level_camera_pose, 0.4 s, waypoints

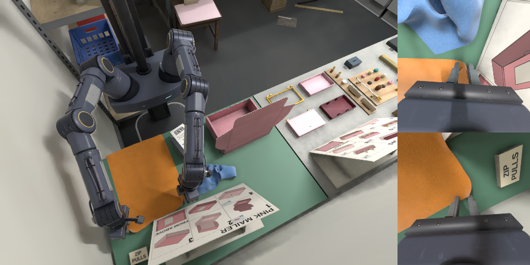R -327 913 27, -6 99 -16, 6 -16 -99, 20. L -87 910 149, -21 95 -22, 41 -11 -90, 20. Base. Camera 1754, -3 89 45, 100 3 0
R418728257494599484506484401020 L478728287479595478541489410020 B500500500

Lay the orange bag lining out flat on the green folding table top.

R421728251494599484506484401020 L480727284
